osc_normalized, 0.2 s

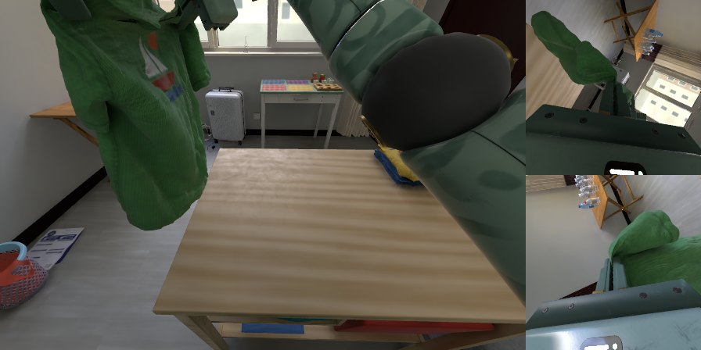R 696 163 446, 49 76 -43, -21 -37 -90, 3. L 440 161 449, 74 42 -53, 44 30 85, 4. Base. Head 0 39. Camera 237 0 424, 78 0 -63, 0 -100 0

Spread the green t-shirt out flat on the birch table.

[0.000, -0.015, -0.031, -0.016, 0.003, -0.006, 1.00, -0.002, -0.015, -0.037, 0.000, 0.013, 0.005, 1.00, 0.000, 0.000, 0.000, 0.000, 0.000]
